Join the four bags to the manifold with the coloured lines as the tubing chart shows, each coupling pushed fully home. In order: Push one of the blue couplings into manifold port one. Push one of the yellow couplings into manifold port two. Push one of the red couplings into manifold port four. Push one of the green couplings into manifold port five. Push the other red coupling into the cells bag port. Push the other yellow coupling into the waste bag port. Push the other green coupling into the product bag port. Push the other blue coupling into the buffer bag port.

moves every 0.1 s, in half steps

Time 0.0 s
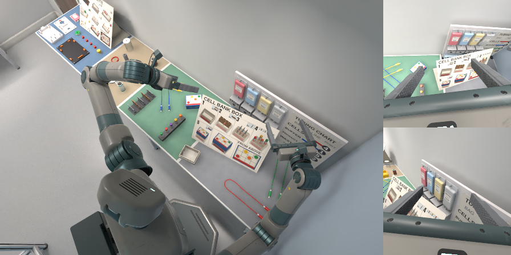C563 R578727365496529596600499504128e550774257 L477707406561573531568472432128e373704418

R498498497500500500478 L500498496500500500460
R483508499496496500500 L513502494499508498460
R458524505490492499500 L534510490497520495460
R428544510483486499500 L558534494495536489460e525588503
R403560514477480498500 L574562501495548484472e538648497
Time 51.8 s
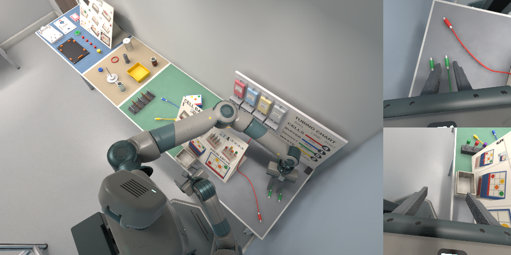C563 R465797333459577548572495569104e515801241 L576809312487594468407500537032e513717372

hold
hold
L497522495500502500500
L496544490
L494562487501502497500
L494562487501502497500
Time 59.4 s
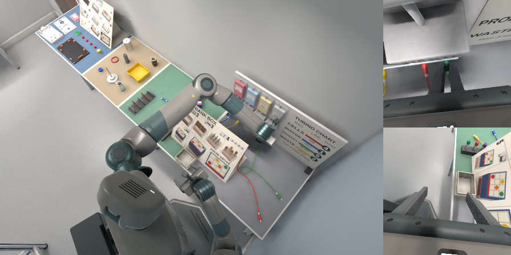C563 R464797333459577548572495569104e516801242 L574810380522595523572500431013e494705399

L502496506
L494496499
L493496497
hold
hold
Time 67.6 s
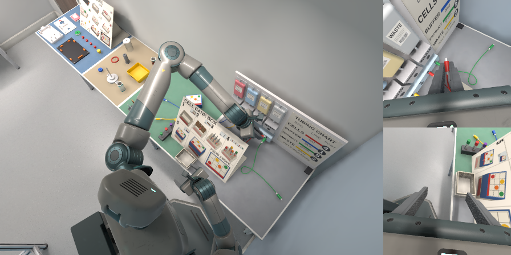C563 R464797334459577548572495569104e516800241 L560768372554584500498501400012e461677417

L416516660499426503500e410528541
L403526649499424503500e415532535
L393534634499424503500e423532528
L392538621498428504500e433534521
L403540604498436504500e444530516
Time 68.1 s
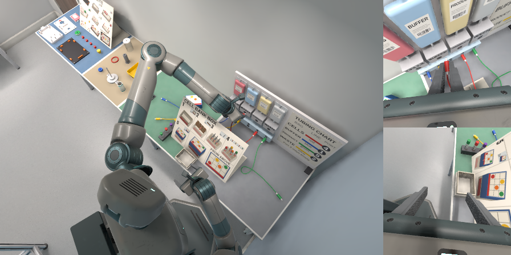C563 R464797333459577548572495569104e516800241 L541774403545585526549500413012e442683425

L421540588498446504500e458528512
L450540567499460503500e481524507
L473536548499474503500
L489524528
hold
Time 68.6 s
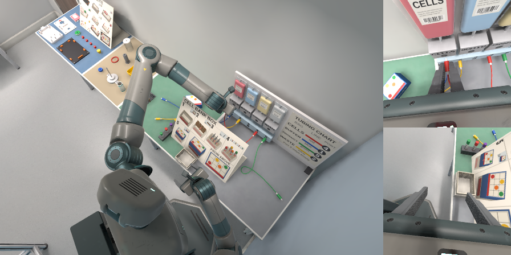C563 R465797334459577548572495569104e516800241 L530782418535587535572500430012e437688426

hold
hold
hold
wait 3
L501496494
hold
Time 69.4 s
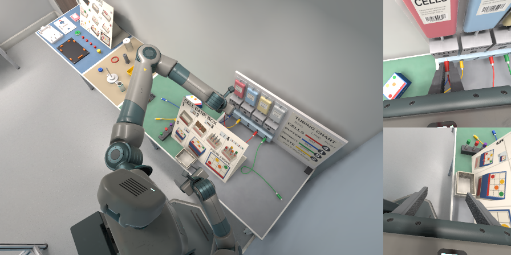C563 R464797333459577548572495569104e516800241 L530782418535587536572500430012e436688426

hold
hold
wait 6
L500498500
L502498503
L504498507
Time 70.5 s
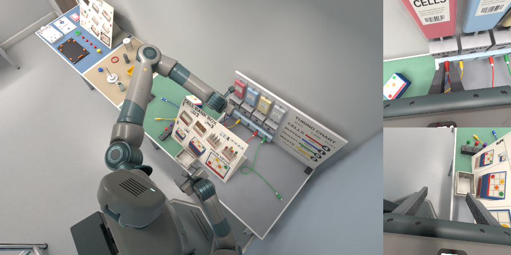C563 R464797333459577548572495569104e516800241 L530782418535587536572500430012e437688426

L508496509
L511496510
L510496508
L509498506
hold
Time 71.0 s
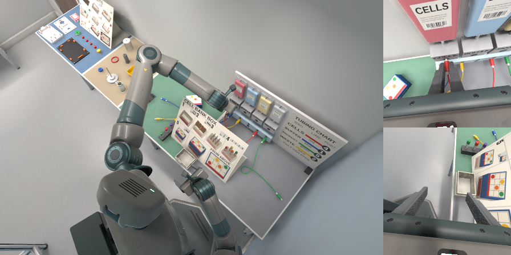C563 R464797333459577548572495569104e516800241 L531782420534587535572500430012e437688426

hold
hold
hold
L510496508
L512496511
L516496514
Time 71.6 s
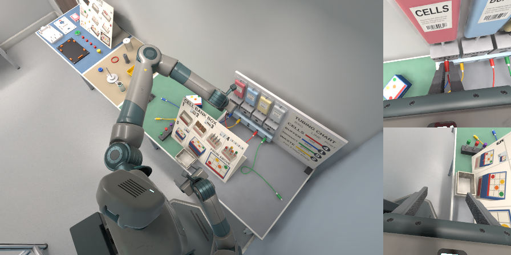C563 R464797333459577548572495569104e516800241 L532782420534588535572500430012e438688426

L517496515
L518496517
hold
hold
L511496510
L504496502
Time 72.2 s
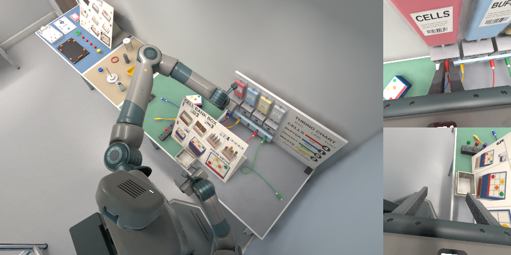C563 R464797333459577548572495569104e516800241 L533782421533588534572500430012e438688426

L497498495
L496498493
hold
hold
hold
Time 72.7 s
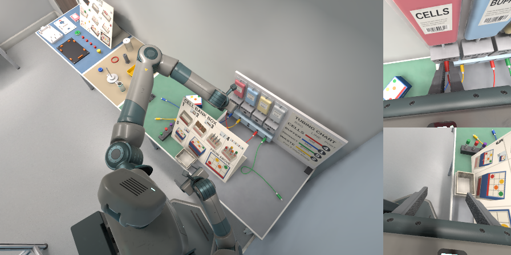C563 R465797334459577548572495569104e516800241 L533782421535587536572500430012e438689426

L497496495500500500524
hold
L497496495
hold
L491484496500498500500e501488497
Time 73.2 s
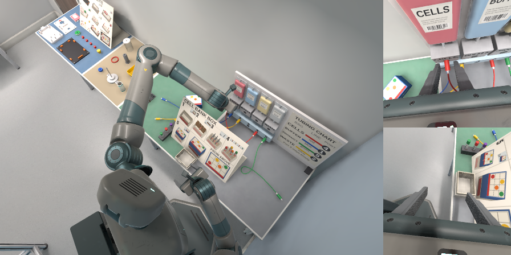C563 R464797333459577548572495569104e516800241 L532782421535587536572500431036e437689426

L476458496500494500500
L445442511500482500500
L403446538499466503500
L372468567498450504500e396518511
L354492590495438503500e389532509
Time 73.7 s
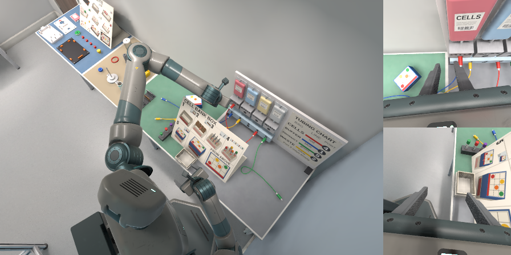C563 R464797333459577548572495569104e516800241 L519773426528587541582500443036e425686427

L343508597495432503500e391534503
L338510596493426504500e392524497
L334504582493424504500
L331498567492422503500
L332498549492422503500
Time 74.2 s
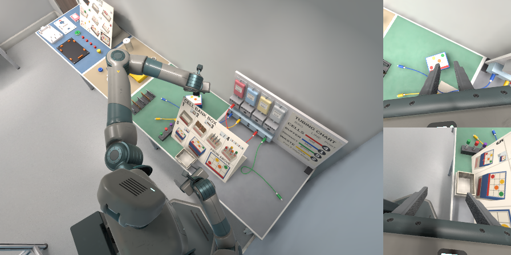C563 R464797334459577548572495569104e516800241 L485775445504590544600500491036e401693427

L334502534491422501500
L342510515493422500500
L348522495494420502500
L357536472496420500500
L365552451496420500500
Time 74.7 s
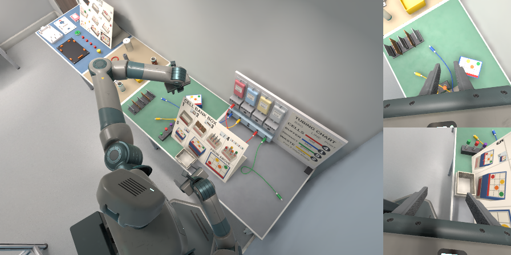C563 R464797333459577548572495569104e516800241 L452779448482592534588500547036e382699421

L376572432496422498500
L388590413496424498500
L402602408498430497500
L419604417498442497500
L437594438498456497500
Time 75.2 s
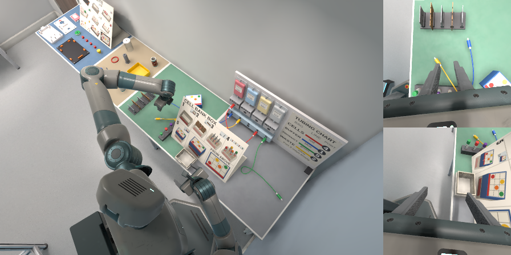C563 R464797333459577548572495569104e516800241 L430797432470593519553500585036e371704416

L457578461496472498500
L473554479
L487530491500494500500
hold
L500500496
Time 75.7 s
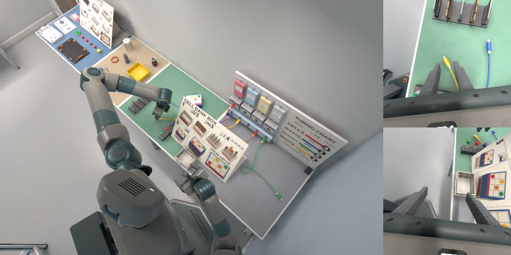C563 R464797334459577548572495569104e516800241 L424809427468594514541500591036e370705416

hold
hold
L496518500499500498500
L492542503499502498500
L486558504
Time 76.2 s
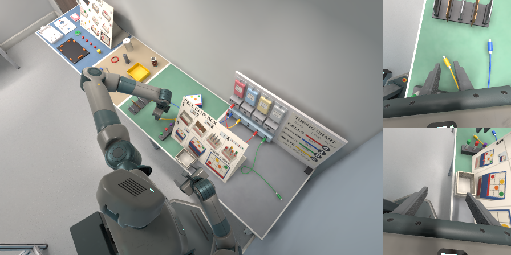C563 R464797333459577548572495569104e516800241 L423812428469594514541500591036e371706417

L486560504
L488548503
L491536501
L496518500
hold
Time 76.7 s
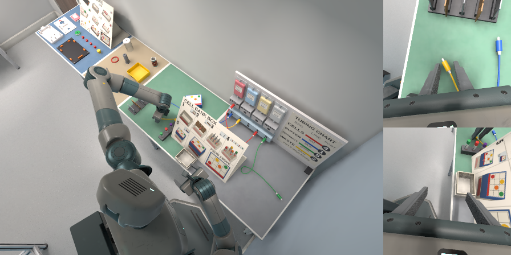C563 R464797334459577548572495569104e516800241 L421822429469594514542501591036e375707418

hold
L498498497500500500464
hold
hold
hold
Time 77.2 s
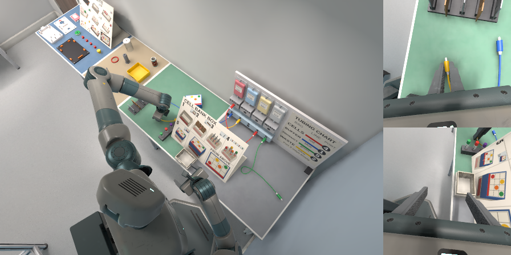C563 R464797333459577548572495569104e516800241 L421822429469594514542501591013e375707418

hold
hold
hold
L503468501502502499500
L507434503502506499500
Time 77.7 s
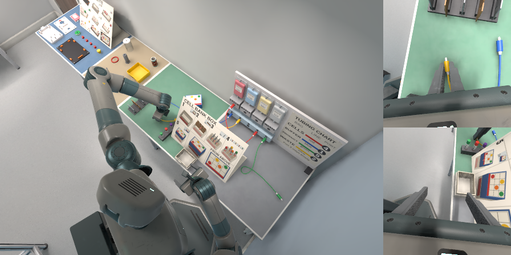C563 R464797334459577548572495569104e516800241 L421821429469594514542500591013e374707418

L514392510503518501500
L522364517504530502500
L532344527504542502500
L540336534503552505500
L552336538503560505500
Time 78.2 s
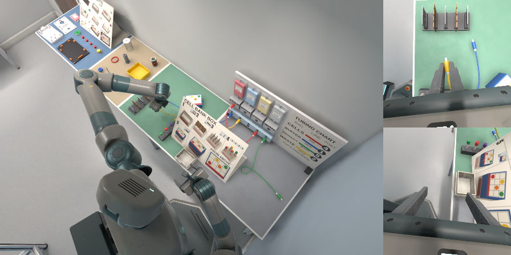C563 R464797333459577548572495569104e516800241 L426794433473594522561499579013e364705413

L570344539503566505500
L598362535505568504500
L625386530505566504500
L652420520504562502500
L667452510503556501500
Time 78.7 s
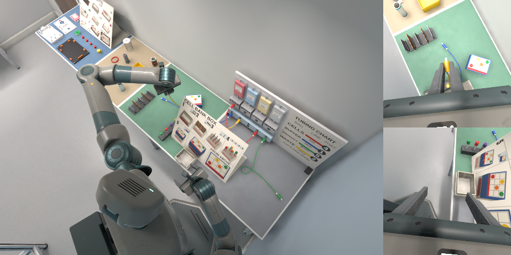C563 R464797333459577548572495569104e516800241 L447768441484592535590499543013e373701418

L676482497503550501500
L675500484502546499500e645482543
L673508464502546499500e647480535
L667510442502546499500
L655510416502546499500
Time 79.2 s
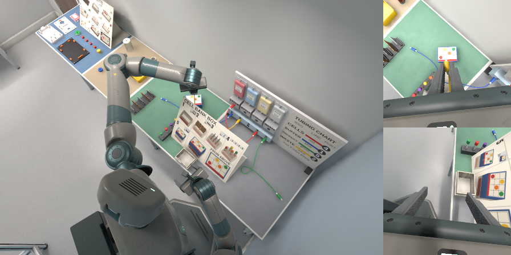C563 R464798334459578548572495569104e516800241 L483767437496592539600500509013e403697427

L641510394501544497500
L629512378501544497500
L621514369499542498500e630498496
Re502496499 L620514367499542498500e639498488
L623516370497542499500e643500478
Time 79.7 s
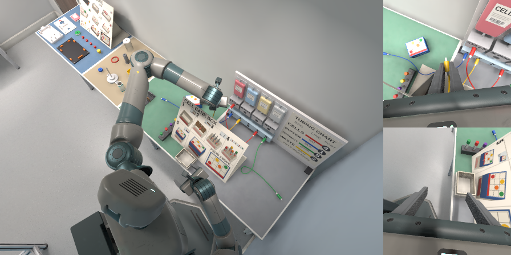C563 R464797333459577548572495569104e516801241 L512770414509592539598500478013e432697428

L630518377497542499500e644506470
Re500498500 L635522384496542500500e642512462
L640522392496540500500e638516455
Re500504504 L643524397494540502500e630516448
L644524406494540502500e623518443
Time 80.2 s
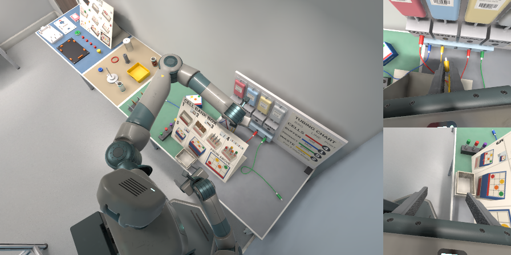C563 R465797334459577548572495569104e515799240 L540775390518593532587500450013e462698420

L641528416496538500500e613520440
L627526436496532500500e596518446
L611524458497526499500
L585520481499518498500
L561516499499510498500
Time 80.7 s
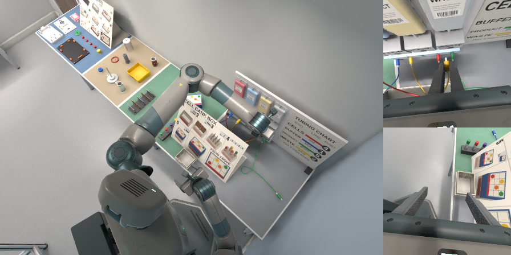C563 R465797333459577548572495569104e515800241 L566781377523594525574500432013e482702408

L536510508
hold
hold
hold
hold
hold
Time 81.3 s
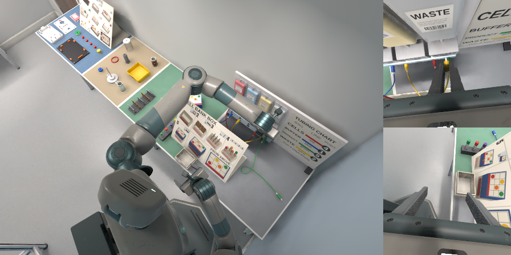C563 R464797333459577548572495569104e515800241 L571783379524594524572499431013e484703407

hold
hold
L497498499
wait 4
L502498499
L503498501
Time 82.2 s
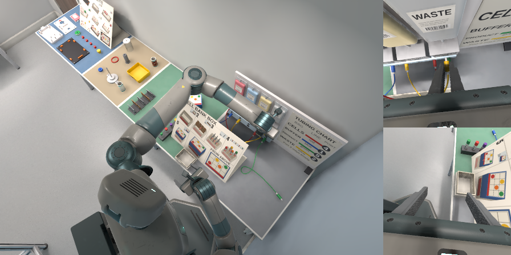C563 R464797333459577548572495569104e515800241 L571783379524594524572499431013e484703407

L506498506
L507498507
L511498510
L510498508
hold
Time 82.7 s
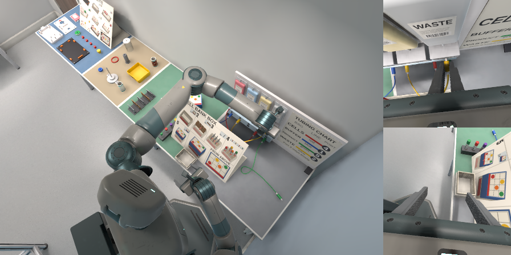C563 R464797333459577548572495569104e515800241 L572783380523594524572499431013e485703407

hold
hold
L508498509
L513498513
L515498516
L515498516
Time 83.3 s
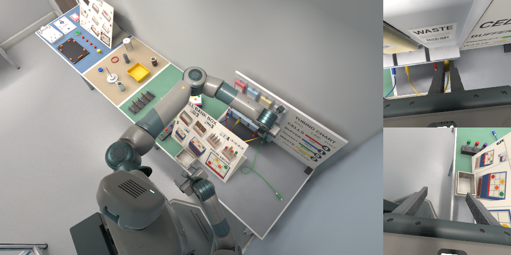C563 R464797333459577548572495569104e515800241 L573782381522595523572500431013e485704406

L515498516
L515498516
hold
L511498510
L504498502
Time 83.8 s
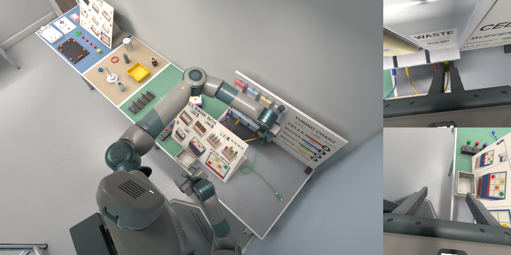C563 R464797333459577548572495569104e516800241 L574783382522595523572500431013e485704406

L497498495
L494498494
hold
hold
hold
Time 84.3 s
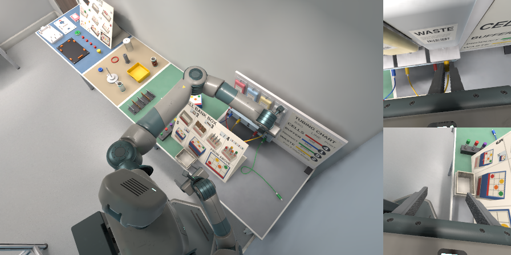C563 R465797334459577548572495569104e516800241 L574783382524594524572499431013e485704407

L497498495500500500519
hold
hold
hold
L498494497500502500500
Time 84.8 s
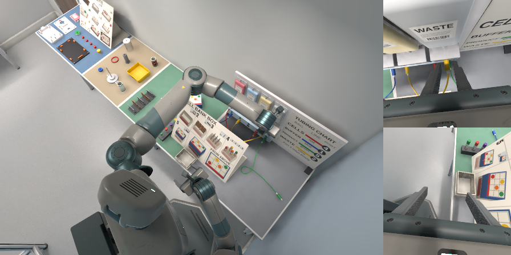C563 R464797333459577548572495569104e515800241 L573783381524594524572499431032e485704407

L497474483500504500500
L495454463502508499500
L503456422507522496500
L513482383511536491500e541488467
L524518355513548487500e557508455
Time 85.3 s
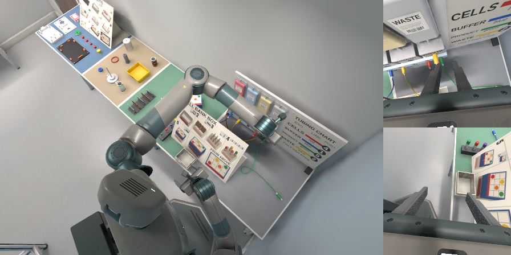C563 R464797333459577548572495569104e515800241 L574777368531592524562500421032e487700405

L532544345512554485500
L529558347511562484500
L519558355510566482500
L509552371508570483500
L500542388504572483500e503534493
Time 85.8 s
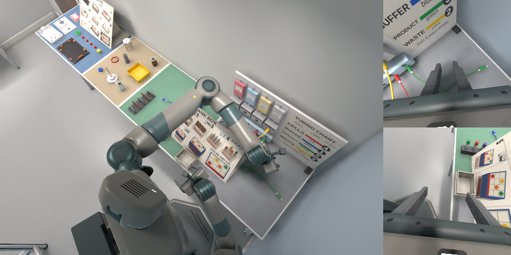C563 R465797333459577548572495569104e516801242 L579789338549586512521502402032e497708396

L496534401501574487500e497522499
L496530408501576490500e495512503
L499528416500576493500e498504501
L500524422500576496500e503490498
L503524434498576501500
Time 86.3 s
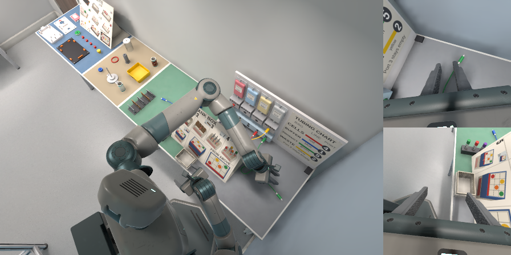C563 R465797333459577548572495569104e515800241 L579795320554583484467504406032e497710395

L505522447498574504500
L506522461499568506500
L507518474502560506500
L509520480502554506500
L512528481503552505500
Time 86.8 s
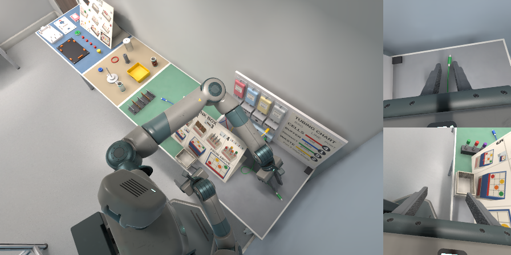C563 R465797333459577548572495569104e515800241 L581801313537585463428501431032e502703391

L510540479503548505500
L508546476503538505500
L505544478502524503500
L504530483
L502514492500504500500
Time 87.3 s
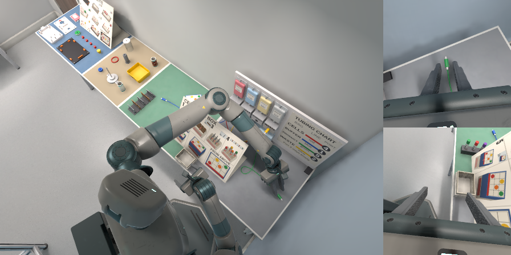C563 R465797333459577548572495569104e515800241 L583809309526587458415500447032e505712385

hold
hold
L497498499
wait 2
L504516495509500504500
L508534490515500509500
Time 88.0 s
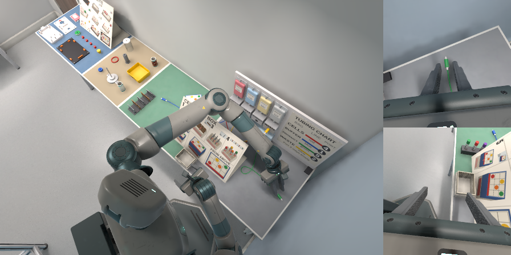C563 R465797333459577548572495569104e515800241 L583810309526587458415500447032e506713384

L512552485518500510500
L513560483515500509500
L509554485e526528451
L506542487e517524463
Le509514480
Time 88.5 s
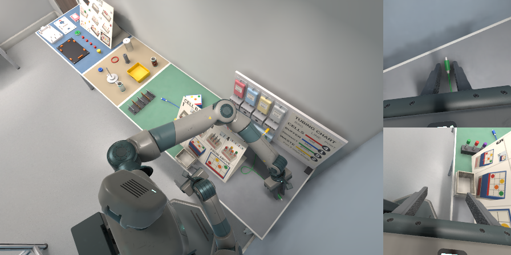C563 R465797333459577548572495569104e515800241 L586821306520592466415500448032e512717373

L500510496
hold
L497500499502500499469
hold
hold
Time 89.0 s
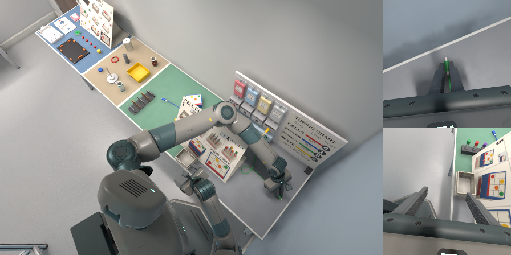C563 R464797333459577548572495569104e515800241 L586822306521592467415500448012e513718372

hold
hold
hold
L497474502500496500500
L492442510498492501500
L483402525496482498500
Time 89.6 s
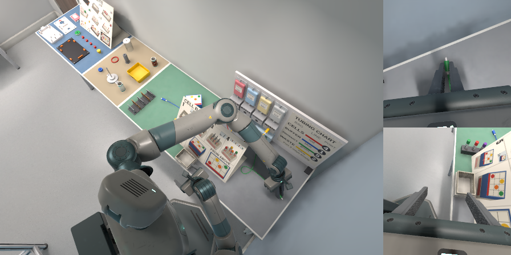C563 R465797333459577548572495569104e515800241 L585817307522592467416500445012e512715374

L470376543495472496500
L457362563493460493500
L448358575492452491500
L441362587491446489500
L438368593493442488500
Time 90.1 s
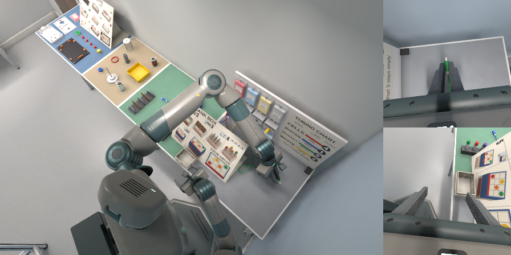C563 R464797333459577548572495569104e515800241 L576789322538588472438502422012e501688390

L438376603494438490500
L439384610495432489500
L441398616496428490500e397456573
L446414620498426494500e409464558
L449434622498426497500e420474546
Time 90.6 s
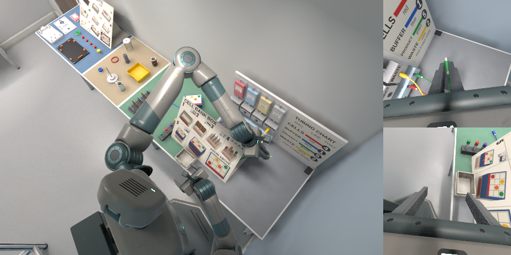C563 R464797333459577548572495569104e515800241 L564767345553584492482502402012e479676407

L452450623500424500500e436478533
L453464624499424503500e444484528
L455476623500424504500e458486520
L457494622498426508500e467496516
L460518616496426509500e483508511
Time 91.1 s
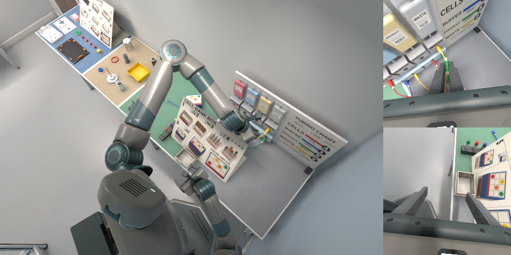C563 R464797333459577548572495569104e515800241 L554762371548586518535500406012e467672413

L472554601492428514500
L486584582490432518500
L504596566489446516500
L518588555491462513500e540554491
L524564546494478506500
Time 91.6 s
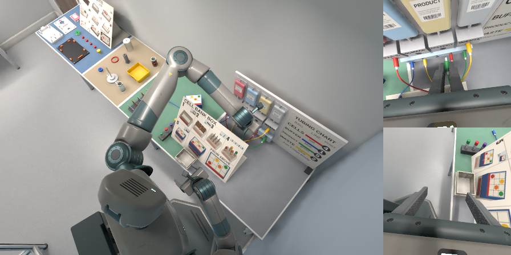C563 R465797334459577548572495569104e515800241 L554779388528592528570500428012e470681414

L525540536497488502500
L518518522
hold
hold
hold
